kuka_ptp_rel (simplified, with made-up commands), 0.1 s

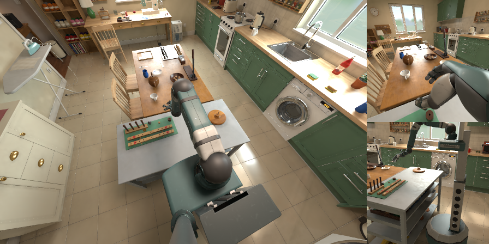R joints 2 71 92 -39 57, 722 16 270, 49 49 -72, 72 -69 2, 54, tips 15 13 124, 21 81 125, 4 81 125. Torso joints 937. Base. Head -22 57. Camera 5 146 1115, 50 -21 -84, -38 -93 0

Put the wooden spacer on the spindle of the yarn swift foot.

PTP_REL {A1 0.31, A2 0.29, A3 -1.02, A4 0.85, A5 0.40}
